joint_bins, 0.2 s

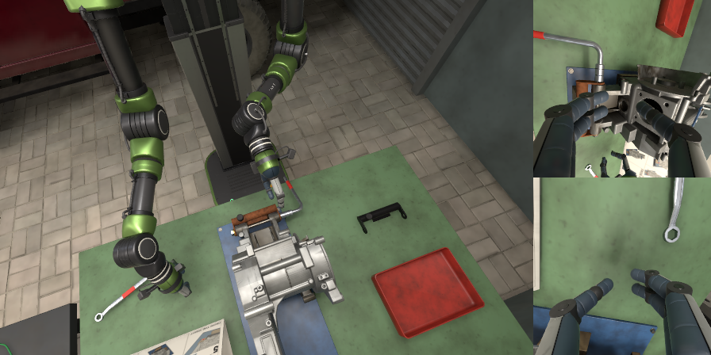R joints 15 16 74 24 -60 137, 601 -314 847, -5 -3 -100, -93 -37 6, 24, tips 0 -21 145, 12 20 147, -12 20 147. L joints -41 -10 114 -59 -52 -121, 504 36 991, 57 3 -82, 82 5 57, 38, tips 0 28 145, 12 -27 146, -12 -27 146. Torso joints 725. Base. Camera 763 -51 1682, -43 10 -90, 33 94 -5

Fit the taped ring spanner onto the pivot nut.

128 127 129 127 129 130 48 128 128 128 128 128 128 128 128 128 128 128 128 128 128 128 77 128 128 128 128 128 128 128 128 128 128 122 98 128
